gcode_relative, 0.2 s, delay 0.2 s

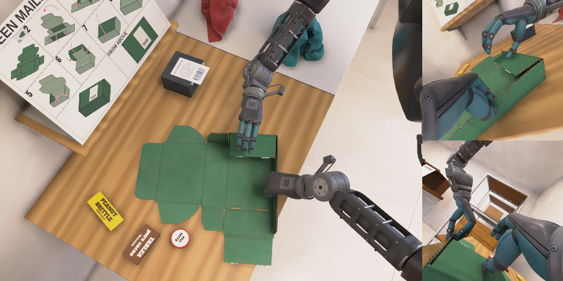R 358 87 120, 3 74 -68, 1 68 74, 55, tips 15 13 124, 21 84 126, 4 83 126, -12 84 122. L 262 182 57, 6 -8 -99, -100 7 -7, 0, tips 15 -39 123, 21 -52 126, 5 -50 125, -12 -47 122. Base. Camera 346 551 1138, 11 -41 -91, -98 -18 -4

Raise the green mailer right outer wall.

T1 G91 G1 X-0.4 Y-0.8 Z0.3 A0.0 B0.0 C0.0 S57.7
T1 M100 (thumb) 0.6 -1.1 0.8
